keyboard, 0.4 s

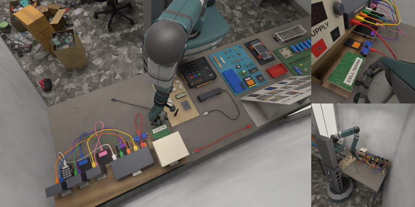R 59 845 232, 46 85 -26, -87 37 -33, 5, tips 18 32 107, 19 60 111, 7 45 62. Base. Camera 1690, 3 93 38, 100 -3 0

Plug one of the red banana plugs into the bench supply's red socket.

> d30 r66 s4 k1 q9 j2 z3 thumb 0 2 -2 index -1 6 -3 middle -1 -1 10
